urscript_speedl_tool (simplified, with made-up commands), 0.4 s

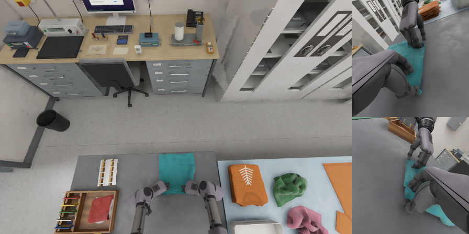R 85 1004 -73, -7 99 -10, -97 -4 25, 38, tips 15 20 124, 23 73 126, 5 73 125, -11 40 66, -27 37 59. L -81 1003 -72, 12 99 -11, -82 4 -57, 40, tips 15 -18 124, 23 -72 125, 5 -73 125, -11 -40 66, -27 -38 60. Base. Camera 1819, 0 91 41, 100 0 0

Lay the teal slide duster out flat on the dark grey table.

right: speedl(in_tool([-0.001, -0.009, 0.000, 0.02, 0.01, 0.01]), a=5)
right: rq_move(152)
right: set_thumb([-0.003, 0.000, 0.002])
right: set_index([0.000, 0.000, 0.000])
right: set_middle([0.000, 0.000, 0.000])
right: set_ring([0.000, 0.000, 0.000])
right: set_little([0.000, 0.000, 0.000])
left: speedl(in_tool([-0.002, 0.008, 0.001, -0.01, -0.01, 0.00]), a=5)
left: rq_move(186)
left: set_thumb([0.001, -0.011, 0.001])
left: set_index([-0.001, -0.003, 0.000])
left: set_middle([0.000, 0.008, -0.001])
left: set_ring([0.000, -0.001, -0.002])
left: set_little([0.001, 0.000, -0.001])
set_base([0.000, 0.000, 0.000])
